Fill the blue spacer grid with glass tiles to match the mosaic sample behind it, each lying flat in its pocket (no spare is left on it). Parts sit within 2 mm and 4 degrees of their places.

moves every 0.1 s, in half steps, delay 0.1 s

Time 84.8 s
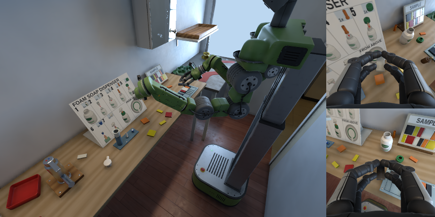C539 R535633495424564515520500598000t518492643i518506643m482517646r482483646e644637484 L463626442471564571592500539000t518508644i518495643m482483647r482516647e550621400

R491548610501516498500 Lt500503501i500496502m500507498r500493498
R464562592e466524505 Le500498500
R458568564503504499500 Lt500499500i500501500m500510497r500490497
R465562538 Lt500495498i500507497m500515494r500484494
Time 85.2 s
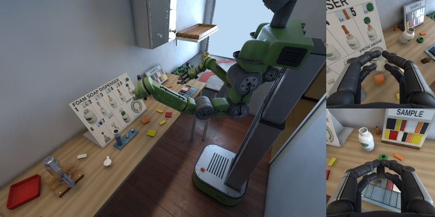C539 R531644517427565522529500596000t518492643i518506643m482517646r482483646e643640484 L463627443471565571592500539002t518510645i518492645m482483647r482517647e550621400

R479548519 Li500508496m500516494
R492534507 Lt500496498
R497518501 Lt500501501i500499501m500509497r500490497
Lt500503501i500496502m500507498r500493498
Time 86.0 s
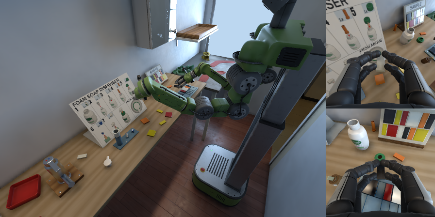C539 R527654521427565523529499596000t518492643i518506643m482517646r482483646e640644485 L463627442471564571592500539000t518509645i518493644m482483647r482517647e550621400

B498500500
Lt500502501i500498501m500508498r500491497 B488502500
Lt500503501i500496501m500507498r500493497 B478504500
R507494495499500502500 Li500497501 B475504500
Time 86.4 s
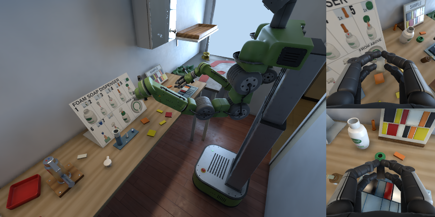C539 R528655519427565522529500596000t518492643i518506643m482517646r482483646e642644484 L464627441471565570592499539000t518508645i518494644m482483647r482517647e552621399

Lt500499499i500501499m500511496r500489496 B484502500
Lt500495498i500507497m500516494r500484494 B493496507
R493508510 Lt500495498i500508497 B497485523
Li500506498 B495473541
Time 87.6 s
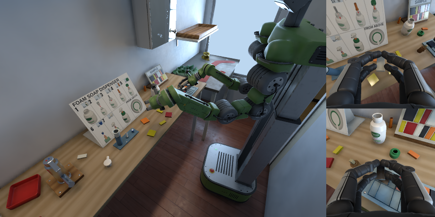C539 R531654506424565510513500599000t518492643i518506643m482517646r482483646e650644492 L481627419459565565584499554000t518508644i518495644m482484647r482517647e576621392

Lt500503501m500507498r500493498
Li500497501
Lt500498499i500502499m500511496r500488496
Lt500494498i500507497m500516494r500484494
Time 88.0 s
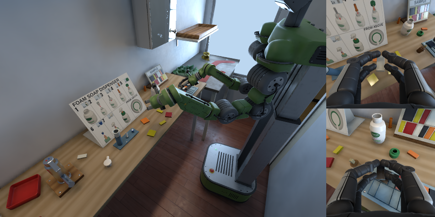C539 R532654507424564509513500599000t518492643i518506643m482517646r482483646e650644491 L483626419459564564584500554002t518510645i518492644m482483647r482517647e576621392

hold
hold
Lt500501500i500500501m500511496r500489496
Lt500503501i500496502m500507498r500493498
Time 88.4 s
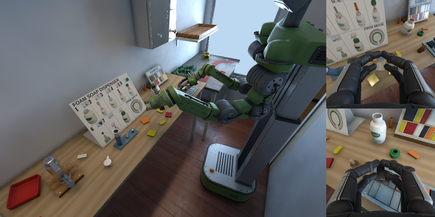C539 R532654507424565510513500599000t518492643i518506643m482517646r482483646e650644491 L482627419459564565584500554000t518507644i518494643m482483647r482516647e576621392

Li500497501
Lt500501500i500499500m500509497r500491497
Lt500496498i500506497m500514494r500485494
R502492501 L503492504t500495498i500508497m500516494r500484494
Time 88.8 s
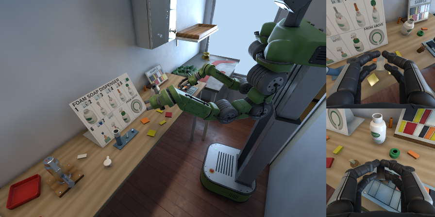C539 R532654507424564509513500599000t518492643i518506643m482517646r482483646e650644491 L482627419459564565584500554002t518510645i518492645m482483647r482517647e576621392

R504474502 L503476508m500516494
R501454512 L510464523500498500500t500499499i500502499m500513495r500487495
R495440527e485488503 L524466553500494500500t500503501i500496501m500507498r500493497e508512520
R492440554e457480514 L540474579500490500500
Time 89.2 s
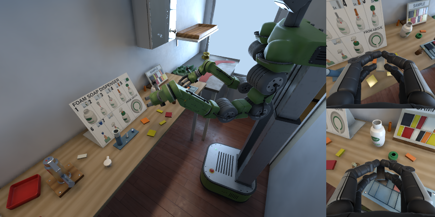C539 R531647508424564510513500599000t518492643i518506643m482517646r482483646e648642492 L483621423458564564583500555000t518508644i518495644m482484647r482517647e575619393

R490450589 L555484598500490500500t500501500i500498500m500509497r500491497
R492462613 L565488605500488500500t500496499i500505498m500514495r500486495
R501478620 L571492606500488500500t500494498i500508497m500516494r500484494
R512488621502498501500 L575496604500488500500r500484494
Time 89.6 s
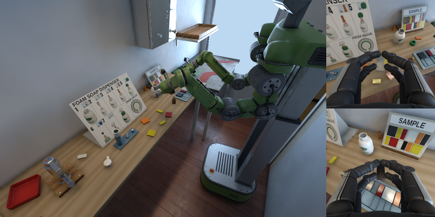C539 R529637528424565509512501599000t518492643i518506643m482517646r482483646e638638496 L495618444452565560578500563000t518508644i518494643m482483647r482517647e584624401

R522494619 L577500600500488500500t500499499i500502499m500512495r500487495
R527498609 L578502598500490500500t500503501i500496502m500507498r500493498
R533500589 L579504597500490500500
R533504562 L579506595502488501500t500501500i500498500m500509497r500491497
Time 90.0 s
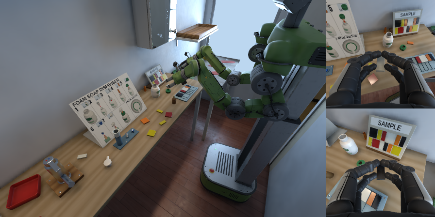C539 R534636553424564508511500599000t518492643i518506643m482517646r482483646e634635505 L512618466447565555572501569000t518509645i518493644m482483647r482517647e597628407

R528508533 L582508594503488499500t500496499i500505498m500514495r500486495
R521508511 L583512592501490498500t500494498i500508497m500516494r500484494
R511504501 L584518590500490500500
L584524590500488500500t500499499i500502499m500513495r500487495
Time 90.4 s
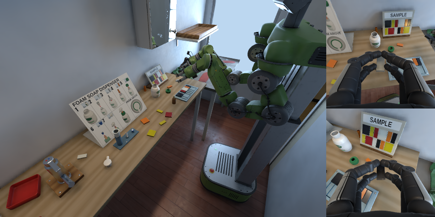C539 R539638560424564509511500599000t518492643i518506643m482517646r482483646e635635508 L529621486442565550565500576000t518507644i518495644m482484647r482517647e604630410

R501500498 L585530589500488500500t500503501i500496501m500507498r500493498
L582544581500490500500
L576562571502492501500t500501500i500499500m500509497r500491497
L564582555503494499500t500496499i500505498m500514495r500486495
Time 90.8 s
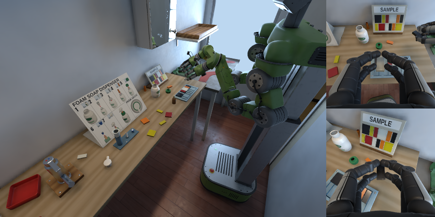C539 R539638560424564509512500599000t518492643i518506643m482517646r482483646e636635508 L547629505437565544558501582002t518510645i518492644m482483647r482517647e607631416

L544602536501496498500t500495498i500508497m500516494r500484494
L524606519500498500500
L510594507t500499499i500502499m500513495r500487495
L502576501t500503501i500496502m500507498r500493498
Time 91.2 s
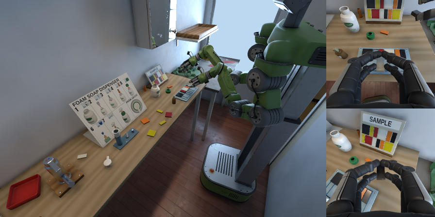C539 R539638560424564509512500599000t518492643i518506643m482517646r482483646e636635508 L555650513436565542555501584000t518508644i518495643m482484647r482517647e610636416

L498552499
L498530499t500501501i500498501m500509497r500491497
L500512500t500496499i500505498m500514495r500486495
L501502498t500494497i500508496m500516493r500484493
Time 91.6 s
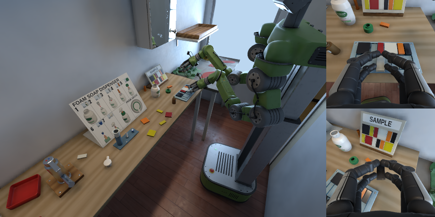C539 R539638560424564509512500599000t518492643i518506643m482517646r482483646e636635508 L555661513436565542555500583002t518510645i518492645m482483647r482517647e611640414

hold
Lt500499499i500502499m500513495r500487495
Lt500503501i500496501m500507498r500493498
hold
R500498496 L500500496t500501501i500498501m500509497r500491497
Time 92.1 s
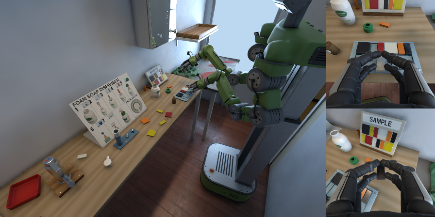C539 R539638560424564509512500599000t518492643i518506643m482517646r482483646e636635508 L555661513436565542555500583000t518509645i518493644m482483647r482517647e611640414

R499498493 L499500493t500496499i500505498m500514495r500486495
Lt500494498i500508497m500516494r500484494
hold
Lt500498498i500504498m500515494r500485494
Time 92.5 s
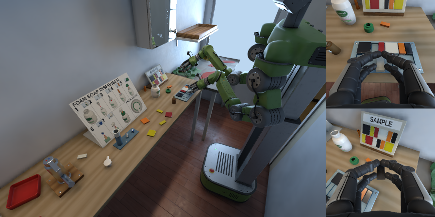C539 R539638559424564509512500599000t518492643i518506643m482517646r482483646e636635507 L554661512436565542555500583000t518507645i518495643m482484647r482517647e611640413

Re504490497 Lt500503501i500496502m500507498r500493498e501486498
L495510504
L486526511503498499500i500497501r500492497
L486530509t500497499i500504498m500513495r500487495
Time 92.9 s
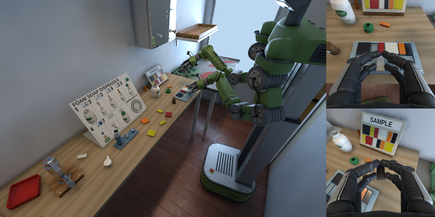C539 R539638559424564509512500599000t518492643i518506643m482517646r482483646e636633507 L553662513436565542555500583002t518510645i518492645m482483647r482517647e611638413

L494520504t500494497i500508496m500516493r500484493
L498514499i500507497r500484494
L501510498t500497499i500504499m500515495r500485495
L501506498t500503501i500496502m500507498r500493498
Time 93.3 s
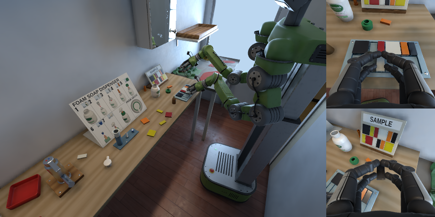C539 R539638559424564509512500599000t518492643i518506643m482517646r482483646e636634507 L552667515436565542554499584000t518507644i518495643m482484647r482517647e610640414

hold
Li500497501
Lt500497499i500504498m500513495r500487495
Lt500494498i500508496m500516494r500484494
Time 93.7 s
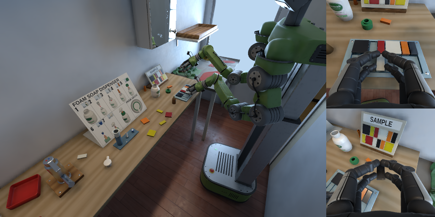C539 R539638559424564509512500599000t518492643i518506643m482517646r482483646e636634507 L552667515436564542555499584002t518510645i518492645m482483647r482517647e610640414

Lt500498499i500504498m500513495r500487495
Lt500507501i500494501m500504498r500496498
Lt500513502i500485503m500496499r500504499
Lt500513502i500484503m500494500r500506500
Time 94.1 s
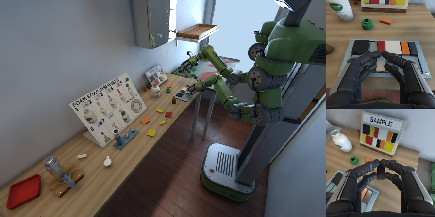C539 R539638559424564509512500599000t518492643i518506643m482517646r482483646e636634507 L552667515436564542555499584004t518511645i518492644m482483647r482517647e610640414

Lm500494500r500506500
Lm500496500r500503500
Lm500499500
hold
hold
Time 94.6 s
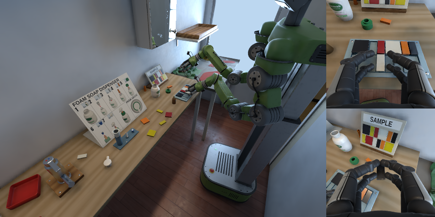C539 R539638559424564509512500599000t518492643i518506643m482517646r482483646e636634507 L552667515436564542555499584028t518522647i518478646m482477647r482523647e610640414

R503488499 L498482495t500504500i500496500m500496500r500504500
R503476499 L493464487500498500500t500510500i500490500m500491500r500509500
R501462498 L479448476502492501500t500515500i500485500m500486500r500514500
R500452496499502497500 L463440463501484503500t500515500i500485500m500485500r500515500
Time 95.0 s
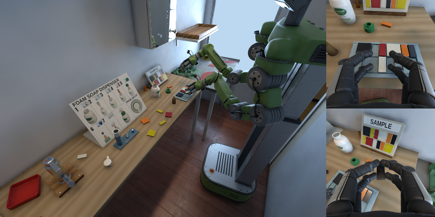C539 R539635560424564509512500599000t518492643i518506643m482517646r482483646e636633507 L550662513436564541553499585041t518529647i518472647m482472647r482528647e610639414

R498440483500508496500 L444442447499478502500
R498440470499512493500e480478499 L428444434500472500500
R507456452497518489500e483490489 L420454423499472497500t500501500
R515472436496522487500e487500477 L416464419498474495500
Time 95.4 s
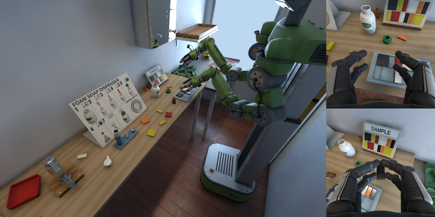C539 R539623555427567513518500598000t518492643i518506643m482517646r482483646e632627508 L537650501429564530538499592065t518541647i518460647m482460647r482540647e608636414

R523486429497524485500 L418476415497480492500i500499500
R528496429497524485500 L419484413497486489500
R531506431496522487500 L420494410495492488500
R532512433495520488500 L422502406494498486500
